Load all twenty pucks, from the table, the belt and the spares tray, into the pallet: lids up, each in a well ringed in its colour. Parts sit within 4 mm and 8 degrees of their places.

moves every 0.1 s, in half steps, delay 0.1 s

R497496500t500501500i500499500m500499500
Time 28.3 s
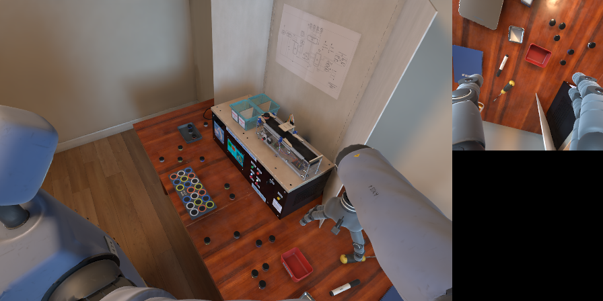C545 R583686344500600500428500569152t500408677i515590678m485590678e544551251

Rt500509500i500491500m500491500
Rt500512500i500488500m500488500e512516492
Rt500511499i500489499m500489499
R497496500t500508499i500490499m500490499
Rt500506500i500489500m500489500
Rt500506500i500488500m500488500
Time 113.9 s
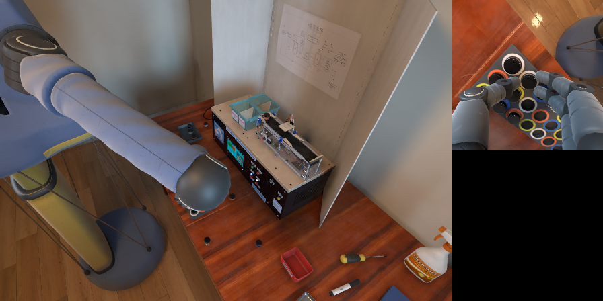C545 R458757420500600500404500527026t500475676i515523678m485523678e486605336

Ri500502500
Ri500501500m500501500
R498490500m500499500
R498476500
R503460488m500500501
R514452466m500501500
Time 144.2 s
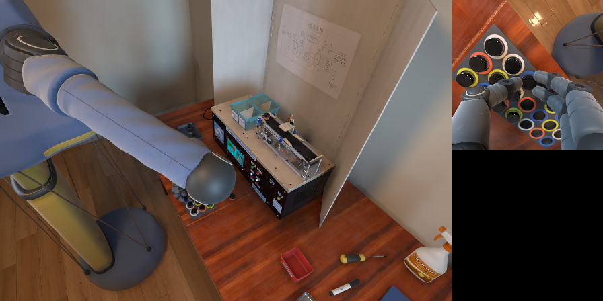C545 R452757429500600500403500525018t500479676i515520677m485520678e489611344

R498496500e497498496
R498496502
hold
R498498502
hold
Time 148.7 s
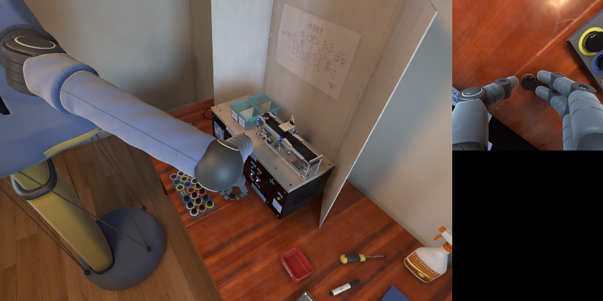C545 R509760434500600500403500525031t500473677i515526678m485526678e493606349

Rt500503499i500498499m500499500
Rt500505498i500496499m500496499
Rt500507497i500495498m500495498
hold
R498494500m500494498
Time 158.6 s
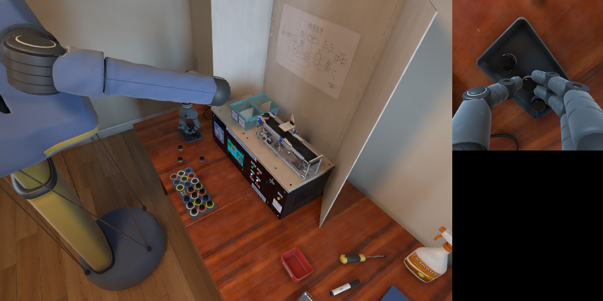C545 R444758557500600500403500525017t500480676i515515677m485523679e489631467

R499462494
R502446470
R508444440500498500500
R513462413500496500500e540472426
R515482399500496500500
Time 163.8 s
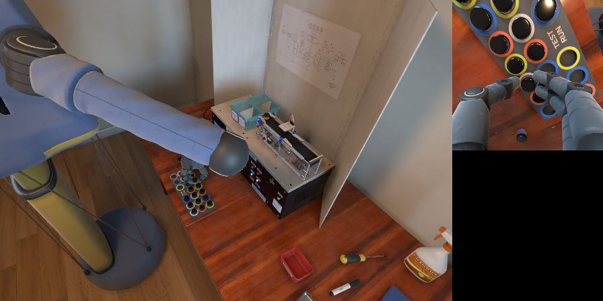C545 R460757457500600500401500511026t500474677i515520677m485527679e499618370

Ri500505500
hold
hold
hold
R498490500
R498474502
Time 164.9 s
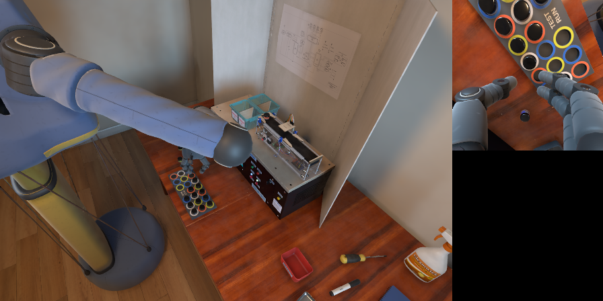C545 R462747468500600501401500515037t500470677i515528678m485529679e502615376

R515498605498510500500
R517500603500512500500
R514508598500512500500
R510518578500508500500
R506526547
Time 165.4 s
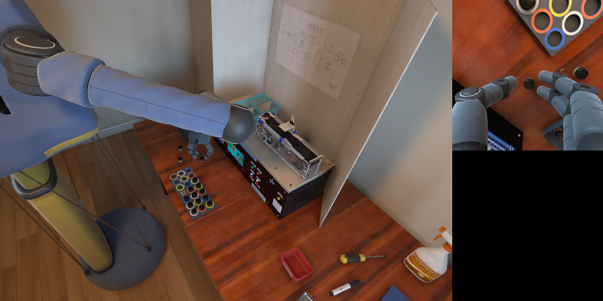C545 R466749495499600499403499525037t500470677i515528678m485529679e505618402

R502524518
R499512506502500498500
hold
hold
hold
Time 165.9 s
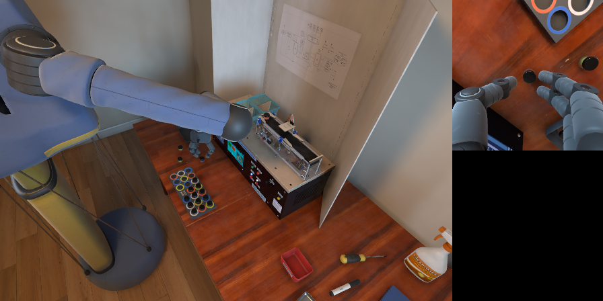C545 R467753499500600500403500525037t500470677i515528678m485529679e505622408

R496510498t500502499m500498499
R494522497t500505499i500498500m500496499e498506502
R494528497t500502499i500500501m500498499e496512503
R496526499t500503499i500498499m500497499
R496516499t500500501i500498500m500500501
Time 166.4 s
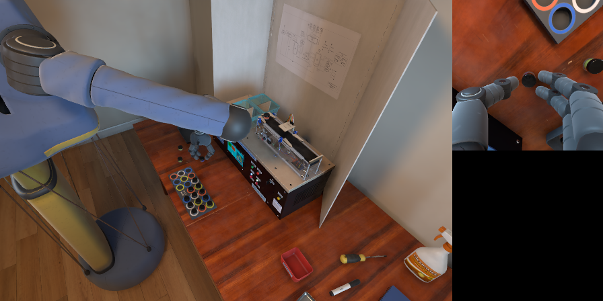C545 R467758498500600500403500525032t500473676i515528678m485526678e504623409

Rt500502500m500499500
Rt500504499i500497499m500497499
R498498500t500499500i500500501m500501500
Rt500502501i500497501m500497501
Rt500509501i500490501m500490501
Rt500502500i500498500m500499500
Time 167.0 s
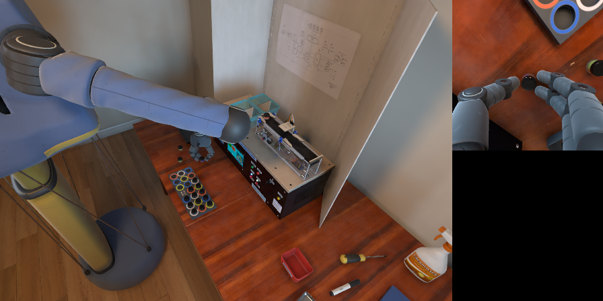C545 R467760498500600500403500525026t500475676i515524678m485524678e504625409

Rt500505498i500495498m500496498
Rt500507496i500496497m500494497
Rt500505499i500497499m500496499
R498494500m500496499
R498482500
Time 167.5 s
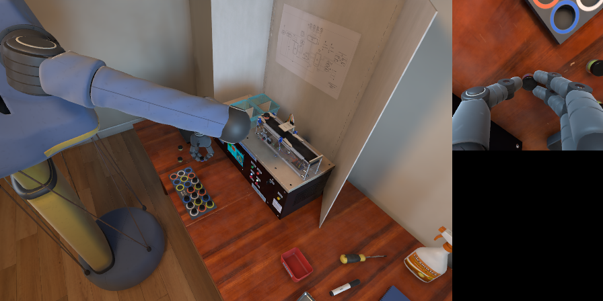C545 R467760498500600500403500525019t500479676i515520677m485521678e504625408

R496466498i500497499m500495499
R490448481
R483440458
R473452430
R468476415t500506498i500496499e499478425
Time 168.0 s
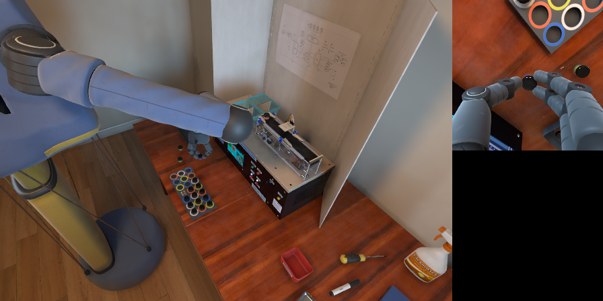C545 R465749492500600500403500525019t500479677i515520677m485521678e505620403

R466492405m500494498
R465496407498498500500m500495498
R464498403t500505498i500498499
R464500405
R465506407m500496499
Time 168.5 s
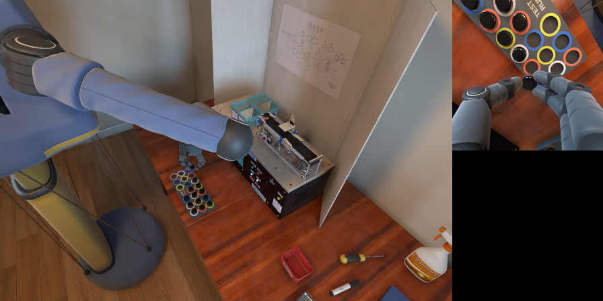C545 R456747467500600500403500524018t500480676i515520677m485521678e503617383

R470510418500498500500
R477520443e483498445
R487524474
R495516493
hold
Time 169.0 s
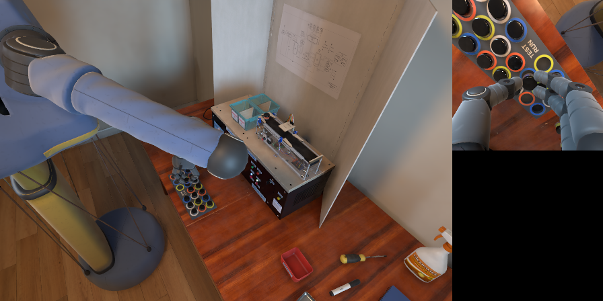C545 R451752452500600500403500523018t500480676i515520677m485521678e498617367

hold
hold
hold
hold
R500502502
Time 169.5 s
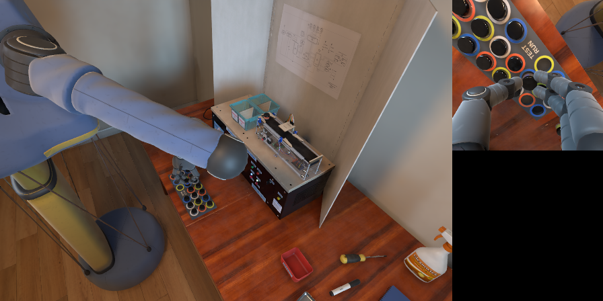C545 R451752452500600500403500524018t500480676i515520677m485521678e498617367

R500506504
R498508502
R498508500
R498510500
R498508502
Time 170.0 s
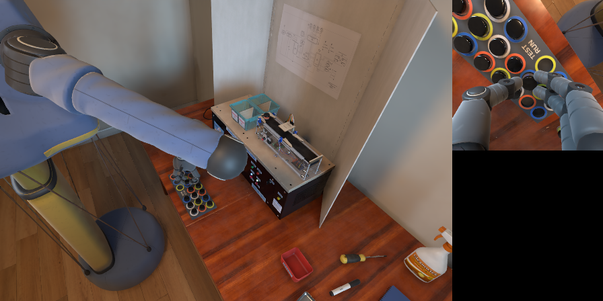C545 R451755452500600500403500523018t500480676i515520677m485521678e498618367

R498508502
R498510502
R498510500
hold
R498498500
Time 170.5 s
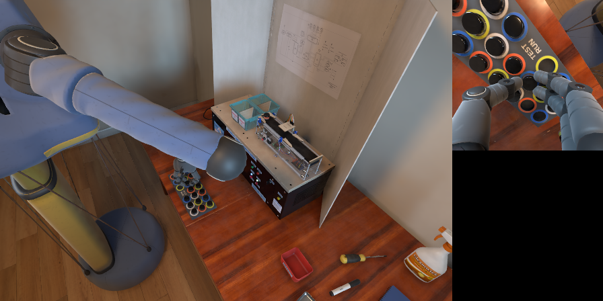C545 R451757452500600500403500524018t500480676i515520677m485521678e497620368

Ri500496499m500494498
hold
hold
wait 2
Ri500497500m500495499
Rt500502500i500499500m500498500
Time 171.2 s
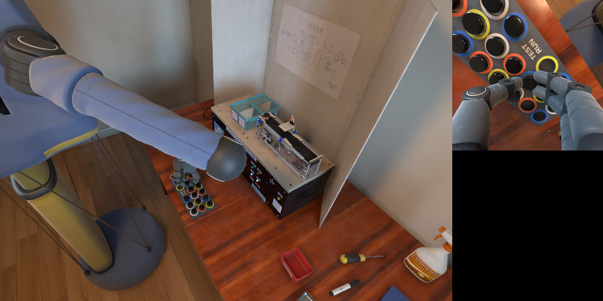C545 R451757452500600500403500524018t500480676i515520677m485521678e497620367

R496496499t500499500i500501500m500501500
Rt500498500i500502500m500502500
Rt500497500i500503500m500503500
Rt500496500i500504500m500504500
hold
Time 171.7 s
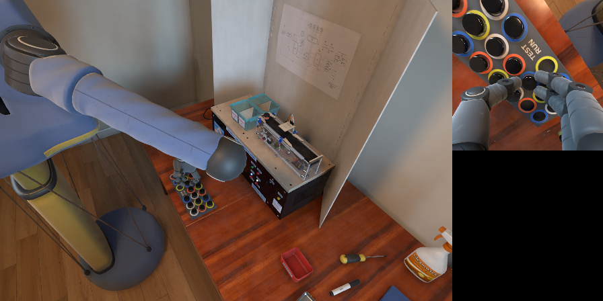C545 R451757452500600500403500524023t500477676i515522678m485523678e497620367

Rt500497500m500501500
Ri500502500
Rm500501500
R498496502t500499500
R498482502
R495464505
R486452532
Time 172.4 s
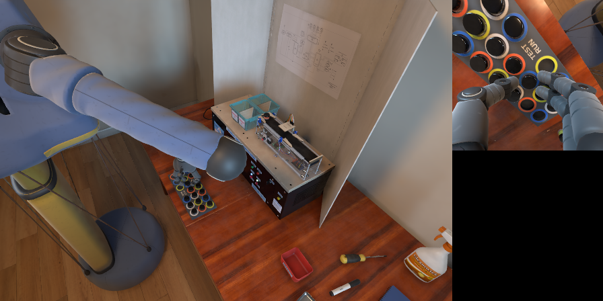C545 R451756452500600500403500523031t500473677i515526678m485526678e498619367

R475450567500502500500
R466466594e527510606
R462484608e522522628
R460496612e516526631
R458498610e508526626
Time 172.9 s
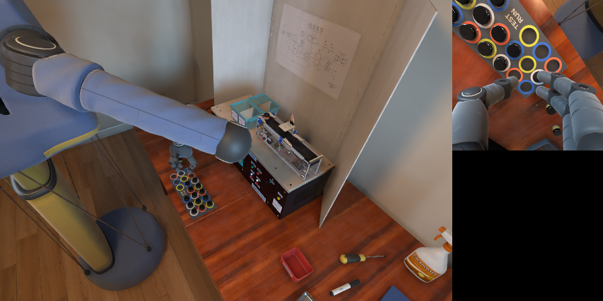C545 R445747470500600500403500524031t500473677i515526678m485527678e503621388

R458502606500502500500e501524621
R461510600
R472520575
R483530540m500499500
R492524513
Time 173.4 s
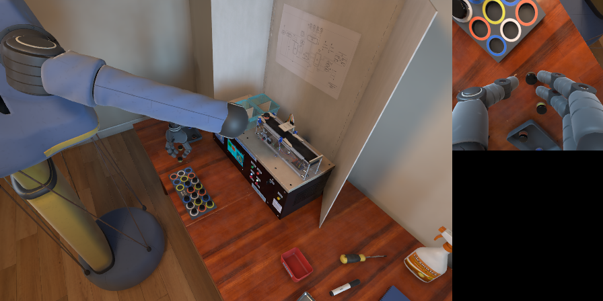C545 R436750496500600500403500526031t500473677i515526678m485527678e502628419

hold
hold
hold
R498510502
R498522502
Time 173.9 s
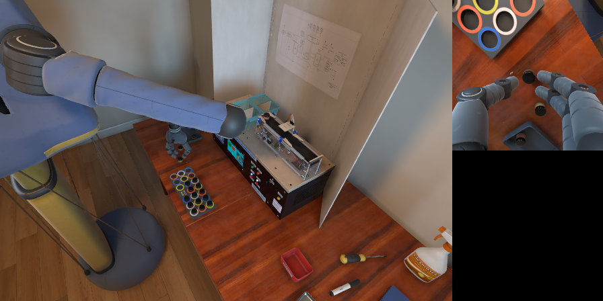C545 R435753498500600500403500525031t500473677i515526678m485526678e501630420

R496528499
R498526500
R498516500
R498504500
hold
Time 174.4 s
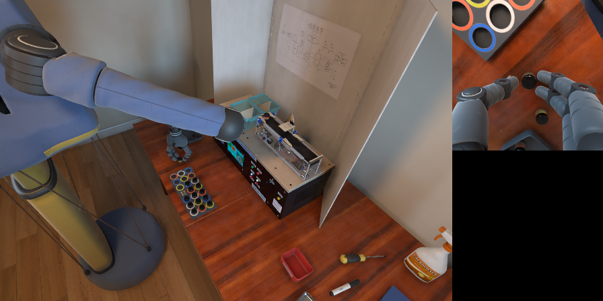C545 R435759498500600500403500525031t500473677i515526678m485526678e500634420

hold
Rt500504500i500496500m500496500
Rt500511500i500489500m500489500
Rt500503499i500498499m500498499
Rt500502500i500498500m500498500
Rt500503499i500499499m500498499
